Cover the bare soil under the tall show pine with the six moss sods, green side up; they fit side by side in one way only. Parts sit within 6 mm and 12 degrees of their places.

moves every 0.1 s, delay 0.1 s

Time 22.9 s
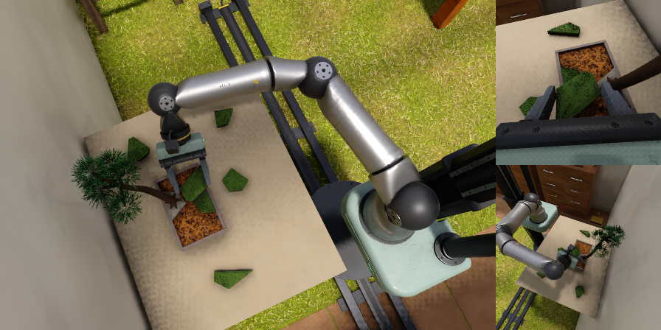C575 R464737299523567429405500470069e539709358

R495505502501495500500e488495489
R498502501501498500500e495497495
hold
hold
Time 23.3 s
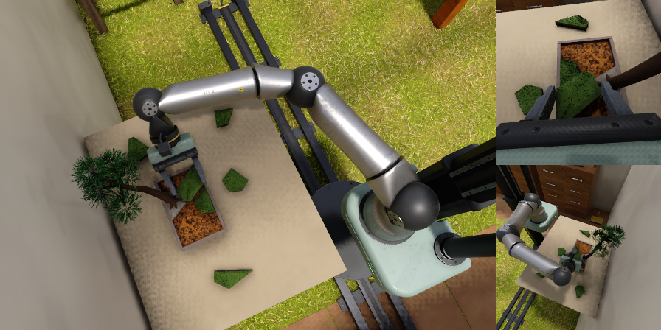C575 R462740299530568433409500459069e533708353

hold
R500501501
R499502501
R499503500501500501500
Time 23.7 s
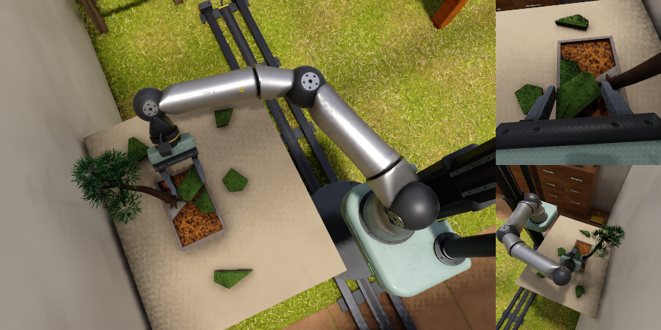C575 R462740299530568433409500459069e534708353

R500504500
R500504500
R500505500
R500505500
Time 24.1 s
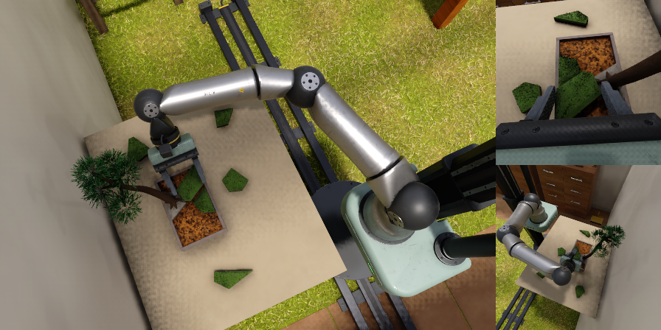C575 R462742299529569434409500459069e534709353

R500504501
R500504500
R500504500
R500504500
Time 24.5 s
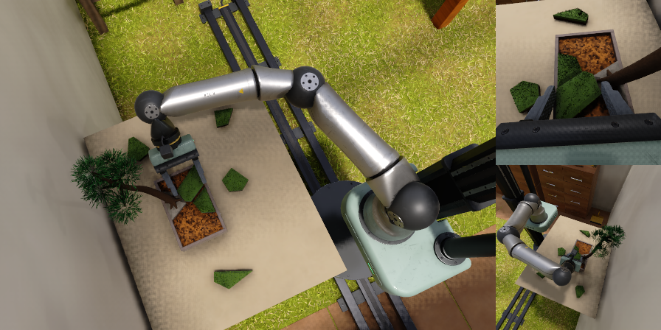C575 R462744299529569434409500459069e534710353

R500503500
hold
hold
hold
R500500500500500500510
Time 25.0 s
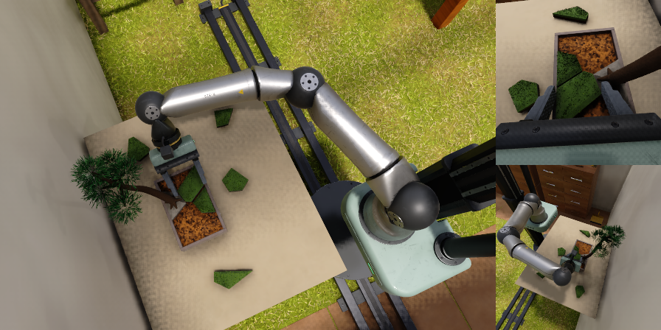C575 R462745299529569434409500459069e534710354

R500500500500500500505
hold
hold
R500496502
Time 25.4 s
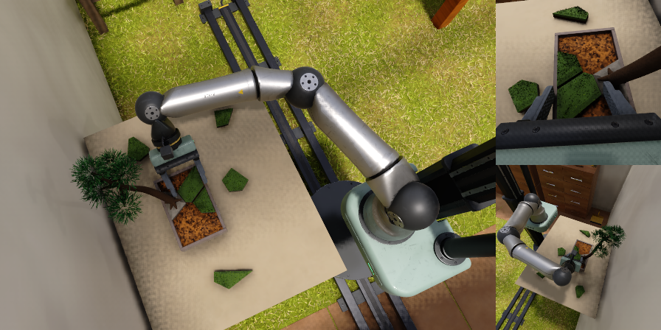C575 R462745299530569434409500459074e534710354

R499490503
R504486505500505500500
R512485508500514500503
R522488512499522500500e549484534
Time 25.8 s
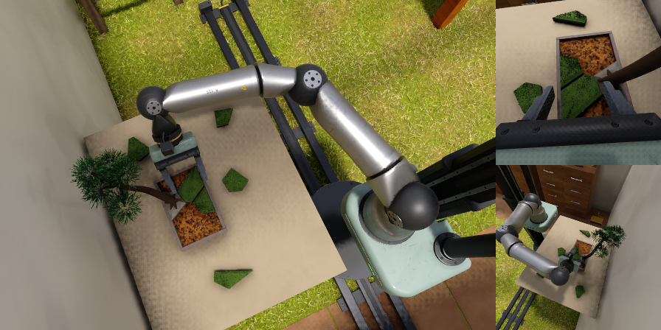C575 R463740301525569432406500465076e535709355

R528494512499527500500
R533500512500530500500
R534504511500532500500
R534507511499532500500e577480517
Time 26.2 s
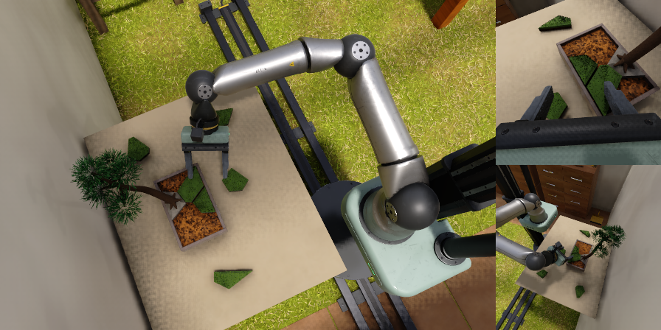C575 R476739306495569428400500506077e562702369

R533510510499530500500
R530513508499528500500
R524514505499523500500
R517514503500516500500
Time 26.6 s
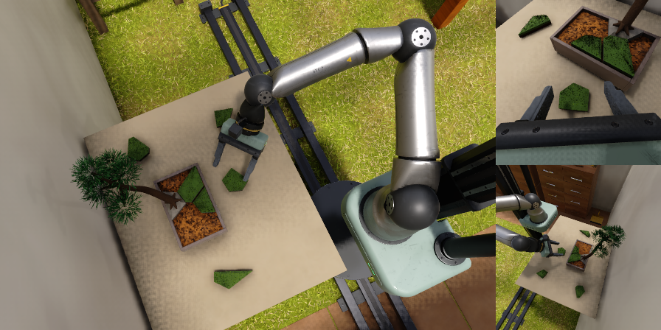C575 R489743310464568436413500548077e593693374

R508513501500509500500
R503509500500504500500
R501504499
hold
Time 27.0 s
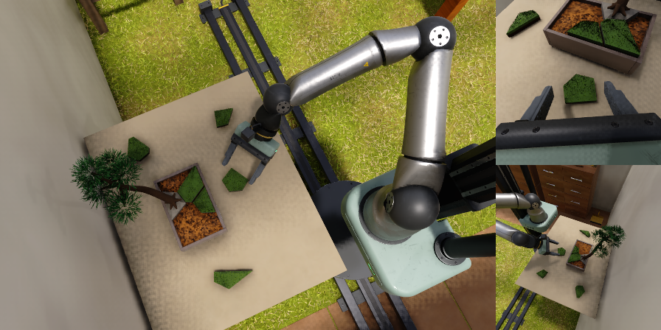C575 R493748310457568441419500559077e602689372

hold
R497506497
R494512493
R491517489
